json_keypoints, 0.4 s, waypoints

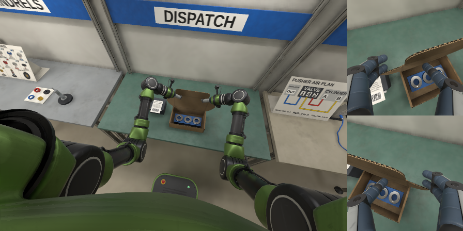R 660 -122 1093, 59 26 -76, 40 -92 0, 73, tips 0 -46 146, 12 44 146, -12 45 147. L 661 111 1093, 59 -26 -76, -40 -92 0, 74, tips 0 46 145, 12 -45 147, -12 -45 147. Base. Camera 100 13 1779, 49 9 -86, 19 -98 0
{"right": {"points": [589.4, -153.3, 1184.9, 641.8, -79.5, 1093.2, 678.8, -165.4, 1093.0], "thumb": [0.0, -46.1, 145.7], "index": [11.5, 44.3, 146.3], "middle": [-11.5, 44.6, 146.7]}, "left": {"points": [590.3, 141.7, 1184.1, 642.6, 67.5, 1092.6, 680.3, 153.6, 1092.6], "thumb": [0.0, 45.8, 145.1], "index": [11.5, -45.0, 146.7], "middle": [-11.5, -45.4, 146.7]}, "base": [0.0, 0.0, 0.000]}

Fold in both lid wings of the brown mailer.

{"right": {"points": [598.8, -153.0, 1151.5, 650.9, -79.9, 1059.1, 687.4, -166.5, 1058.9], "index": [11.5, 43.6, 146.3], "middle": [-11.5, 45.6, 146.7]}, "left": {"points": [600.2, 141.8, 1150.6, 652.1, 67.5, 1058.9, 689.8, 153.9, 1058.7], "thumb": [0.0, 46.1, 145.1], "index": [11.5, -44.4, 146.7], "middle": [-11.5, -45.2, 146.7]}, "base": [-0.1, 0.0, 0.000]}
